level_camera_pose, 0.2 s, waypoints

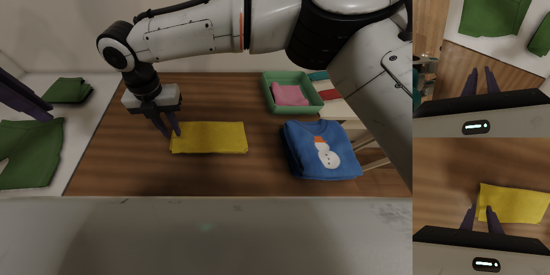R -114 378 255, 11 99 -1, 99 -11 -1, 31. L -385 244 223, 0 100 4, -49 -4 87, 22. Base. Head 0 58. Camera 422, 0 85 53, 100 0 0
R472594314511599499599489499031 L404561306500600504451496587022 B500500500 E500500

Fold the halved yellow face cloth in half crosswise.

R472597314511599499599489499031
